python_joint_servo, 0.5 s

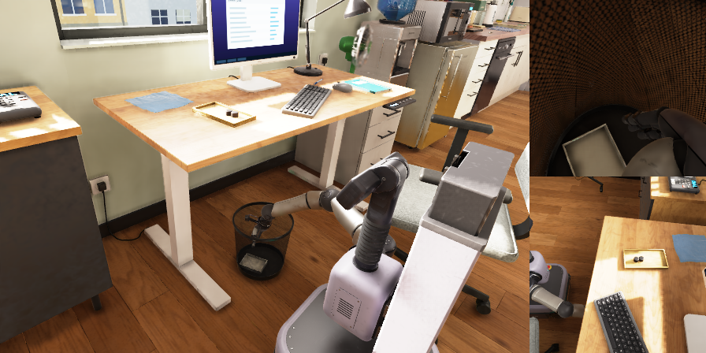R joints 95 35 48 65 -76 -40 83, 613 -205 140, -7 50 -86, 61 -66 -44, 81, tips 15 -26 96, 19 100 99, 4 103 103, -12 102 97. Torso joints 107. Camera -132 706 1190, 53 -68 -50, -77 -64 6
arm.servo_j([1.657, 0.610, 0.832, 1.126, -1.324, -0.707, 1.454])
arm.gripper.move(0.081)
arm.move_thumb(0.015, -0.026, 0.096)
arm.move_index(0.019, 0.100, 0.099)
arm.move_middle(0.004, 0.103, 0.103)
arm.move_ring(-0.012, 0.102, 0.097)
torso.move(0.107)

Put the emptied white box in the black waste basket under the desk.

arm.servo_j([1.960, 0.714, 0.842, 1.331, -1.314, -0.925, 1.488])
arm.move_index(0.019, 0.102, 0.098)
arm.move_middle(0.004, 0.104, 0.103)
